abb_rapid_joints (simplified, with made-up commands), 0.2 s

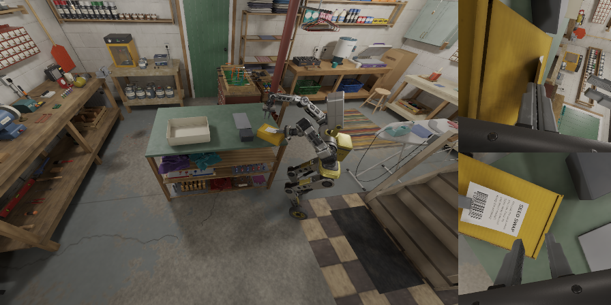R joints 121 9 -127 40 -40 93 95, 578 -126 1054, 0 15 -99, 95 31 4, 28. L joints 127 -12 -123 116 43 -79 -135, 446 -86 963, 93 -16 -33, 31 -9 95, 0. Torso joints 319. Base. Camera 463 1242 1925, 23 -66 -72, -93 -36 3
T_ROB_R: MoveAbsJ [121.2,8.9,-126.8,39.6,-39.7,93.0,95.0], v10, fine, tool0;
T_ROB_R: g_MoveTo 28.4;
T_ROB_L: MoveAbsJ [127.2,-11.5,-122.6,116.3,42.7,-79.4,-135.2], v10, fine, tool0;
T_ROB_L: g_MoveTo 0.0;
Set_torso [318.5];
Set_base [0.0,0.0,0.0];

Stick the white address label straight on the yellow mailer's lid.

T_ROB_R: MoveAbsJ [119.5,6.3,-128.4,34.1,-38.6,93.1,108.2], v150, fine, tool0;
